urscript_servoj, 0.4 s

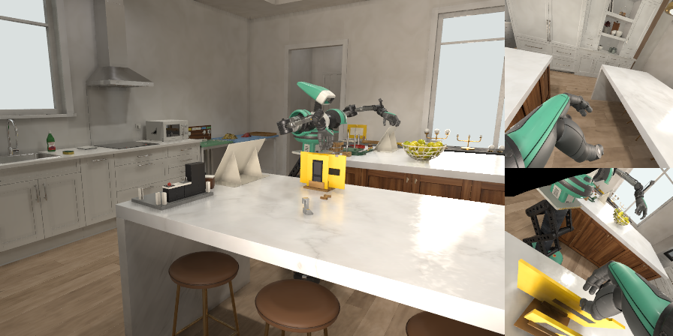R joints 81 71 -61 67 118 -112 -94, 416 -453 246, 1 0 -100, -19 98 0, 15, tips 15 32 124, 21 62 125, 4 62 125, -13 63 122, -28 65 110. L joints 48 110 -34 126 104 -35 69, 446 295 358, 32 -69 -65, -91 -42 0, 64, tips 15 -7 124, 24 -86 125, 6 -86 125, -10 -40 66, -22 -40 59. Torso joints 365. Base. Camera 1708 -2140 519, -74 64 -19, 66 75 0
servoj([1.4057, 1.2432, -1.0705, 1.1753, 2.0562, -1.9573, -1.6443]) # right
rq_move(216) # right
set_thumb([0.015, 0.032, 0.124]) # right
set_index([0.021, 0.062, 0.125]) # right
set_middle([0.004, 0.062, 0.125]) # right
set_ring([-0.013, 0.063, 0.122]) # right
set_little([-0.028, 0.065, 0.110]) # right
servoj([0.8391, 1.9116, -0.5864, 2.1994, 1.8200, -0.6120, 1.1969]) # left
rq_move(86) # left
set_thumb([0.015, -0.007, 0.124]) # left
set_index([0.024, -0.086, 0.125]) # left
set_middle([0.006, -0.086, 0.125]) # left
set_ring([-0.010, -0.040, 0.066]) # left
set_little([-0.022, -0.040, 0.059]) # left
set_torso([0.365])
set_base([0.000, 0.000, 0.0000])

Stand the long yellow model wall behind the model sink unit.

servoj([1.3257, 1.2624, -1.0824, 1.1964, 2.0602, -1.8842, -1.6936]) # right
set_thumb([0.015, 0.032, 0.125]) # right
servoj([0.8374, 1.9103, -0.5836, 2.1998, 1.8171, -0.6132, 1.2001]) # left
rq_move(85) # left
set_little([-0.021, -0.040, 0.058]) # left
